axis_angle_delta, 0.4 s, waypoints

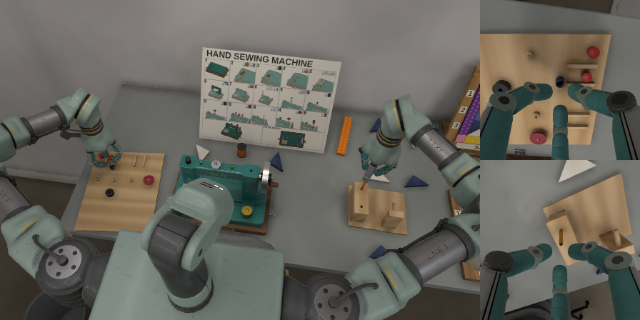R 486 -373 157, 0 0 -100, -82 -57 0, 22, tips 0 -19 146, 17 10 146, -16 9 146. L 480 396 66, 0 1 -100, 81 59 0, 21, tips 0 19 146, 16 -9 147, -16 -9 147. Base. Camera -129 -91 1047, 56 7 -83, 14 -99 1

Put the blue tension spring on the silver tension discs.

right position: 0.0 0.0 0.0; thumb: 0.0 0.0 0.0; index: -0.1 0.0 0.0; middle: 0.1 0.0 0.0
left position: 0.0 -0.3 -3.7; gripper: 2.1; thumb: 0.0 0.0 0.0; index: 0.0 0.0 0.0; middle: 0.0 0.0 0.0
base: 0.0 0.0 0.0
